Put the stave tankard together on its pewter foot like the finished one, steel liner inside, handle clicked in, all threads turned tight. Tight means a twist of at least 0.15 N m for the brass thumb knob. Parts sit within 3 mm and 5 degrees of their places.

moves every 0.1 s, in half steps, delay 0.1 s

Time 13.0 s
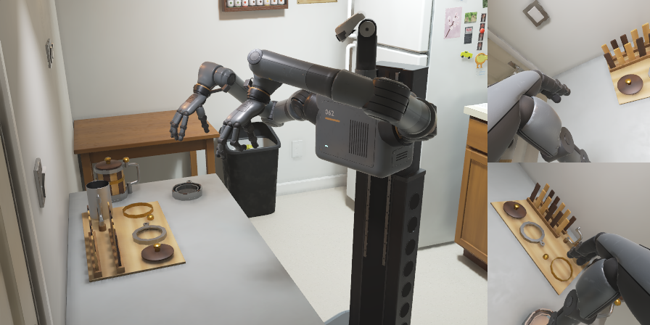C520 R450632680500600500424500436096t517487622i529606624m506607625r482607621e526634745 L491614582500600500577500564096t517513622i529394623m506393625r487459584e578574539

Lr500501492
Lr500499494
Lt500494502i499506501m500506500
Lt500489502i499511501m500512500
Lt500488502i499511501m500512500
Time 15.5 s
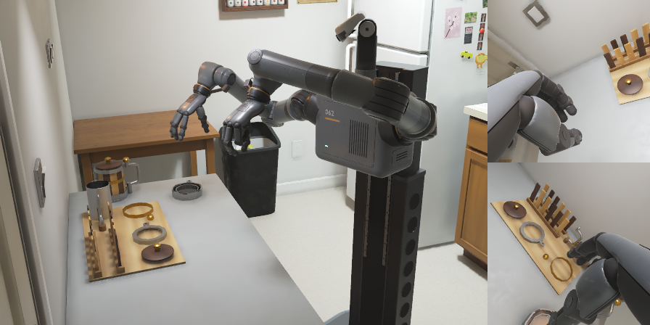C520 R450632680500600500424500436096t517487622i529606624m506607625r482607621e526634745 L491614582500600500577500564021t516472624i525435624m506435624r487460567e578574539

R500480500e500480500 L500482500e500480500
R502472500e502472500 L502472500e500472500
R502464500e502464500 L502464500e500464500
R500456500e500458500 L500456500e500458500
R500450500e496454500 L500450500e500454502
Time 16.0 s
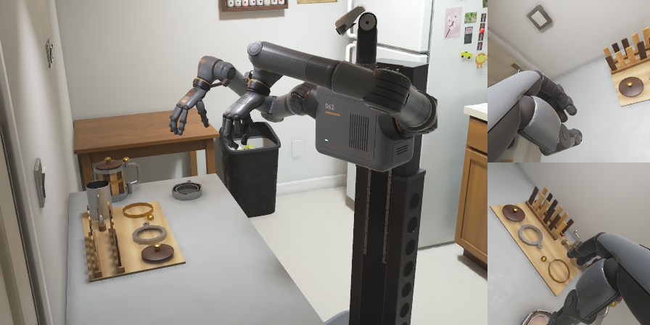C520 R450623680500600500424500436096t517487622i529606624m506607625r482607621e525626745 L491605582500600500577500564021t516472624i525435624m506435624r487460567e578565539

R500450500e496456498 L500450500e500456502
R500452500e498456498 L500452500e500456500
R502458500e500456500 L500456500e500456500
R502460500e502458500 L502460500e500458500
R500458500e500458500 L502460500e500458500
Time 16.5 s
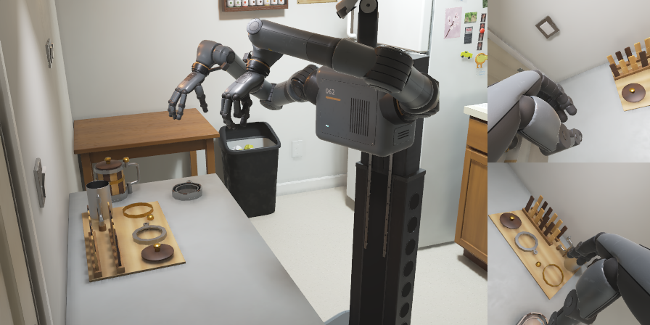C520 R451610680500600500424500436096t517487622i529606624m506607625r482607621e525613745 L491592582500600500577500564021t516472624i525435624m506435624r487460567e578553539

R500458500e500458500 L500458500e500458500
R500456500e500458500 L500456500e500458500
R500456500e500456500 L500456500e500458500
R500460500e500458500 L500458500e500458500
R502460500e500460500 L500458500e500458500
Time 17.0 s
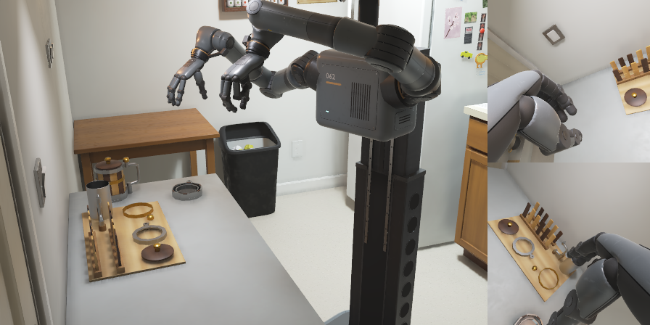C520 R450598680500600500424500436096t517487622i529606624m506607625r482607621e525602745 L491580582500600500577500564021t516472624i525435624m506435624r487460567e578541539

R502460500e500460500 L500460500e500460500
R500458500e500460500 L500460500e500460500
R500458500e500458500 L500460500e500460500
R500462500e502460500 L500462500e500460500
R500460500e500460500 L502460500e500460500
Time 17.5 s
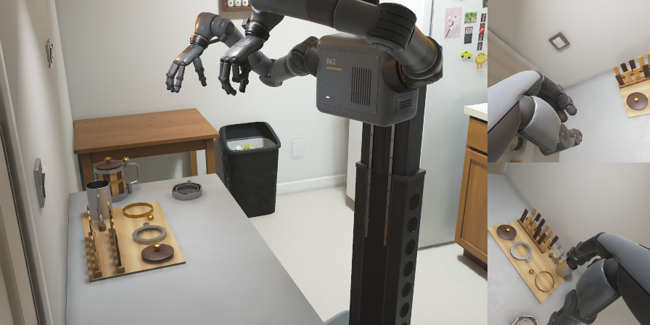C520 R450588680500600500424500436096t517487622i529606624m506607625r482607621e525590745 L491570582500600500577500564021t516472624i525435624m506435624r487460567e578530539

R502458500e500460500 L502458500e502460500
R502460500e500462500 L500460500e500460500
R500462500e500462500 L500462500e500460500
R500462500e500460500 L500462500e500460500
R500462500e500460500 L500462500e500462500
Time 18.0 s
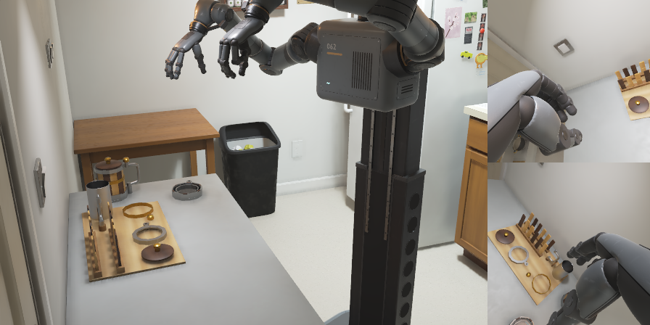C520 R450576681500600500424500436096t517487622i529606624m506607625r482607621e525579745 L491558582500600500577500564021t516472624i525435624m506435624r487460567e578519539

R500462500e500462500 L500462500e500462500
R500466500e502464500 L502464500e500464498
R502472500e506466501 L502472500e500466496
R502482500e506476501 L500484498e500476498
R500492500 L500494498
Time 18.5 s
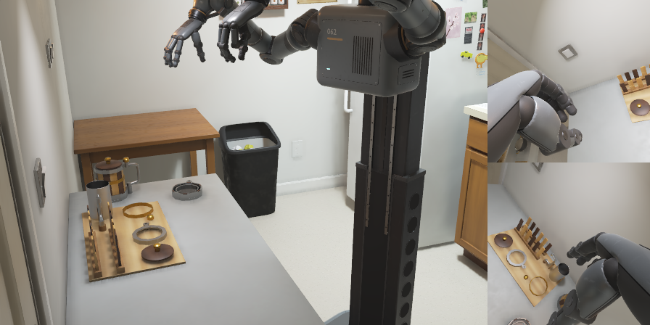C520 R451568681500600500424500436096t517487622i529606624m506607625r482607621e526570745 L491550582500600500577500564021t516472624i525435624m506435624r487460567e578510539

L500498500
hold
hold
hold
hold
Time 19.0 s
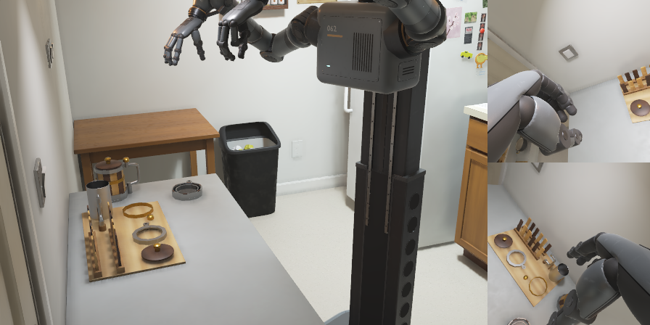C520 R450568681500600500424500436096t517487622i529606624m506607625r482607621e526570745 L491550582500600500577500564021t516472624i525435624m506435624r487460567e578510539

B500500495
B501500485
B501500472
B502500459
R499500506 L499498506 B502500449
